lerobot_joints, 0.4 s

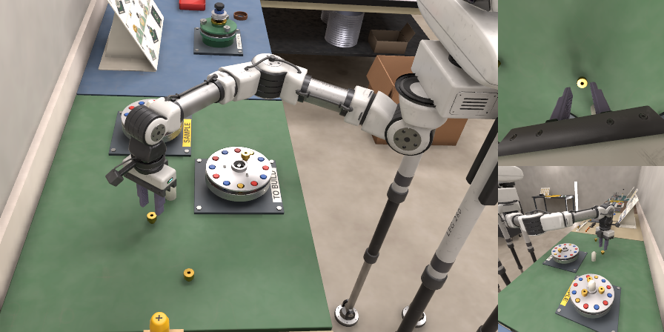R joints 28 96 -89 76 96 -93 -6, 840 101 918, 0 0 -100, 81 -59 0, 34. Torso joints 598. Base. Camera 743 895 1729, -11 -75 -65, -99 7 8
{"j1.pos": 28.5, "j2.pos": 96.5, "j3.pos": -88.6, "j4.pos": 75.6, "j5.pos": 96.1, "j6.pos": -93.0, "j7.pos": -6.5, "grip.pos": 31, "t1.pos": 597.9, "forward.pos": 0.0, "left.pos": 0.0, "turn_left.pos": 0.0}

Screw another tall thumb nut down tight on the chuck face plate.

{"j1.pos": 28.6, "j2.pos": 95.3, "j3.pos": -89.2, "j4.pos": 75.8, "j5.pos": 95.0, "j6.pos": -92.1, "j7.pos": -6.4, "grip.pos": 31, "t1.pos": 597.8, "forward.pos": -0.2, "left.pos": -0.1, "turn_left.pos": 0.0}
